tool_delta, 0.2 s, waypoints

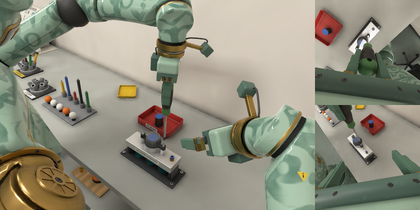R 133 346 379, -28 66 70, 93 0 38, 110. L 41 321 505, 0 100 1, -16 1 -99, 32. Base. Camera 614, 3 57 82, 100 -5 0

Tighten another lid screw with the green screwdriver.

R500500500500500500501 L501502500500500447490 B500500500
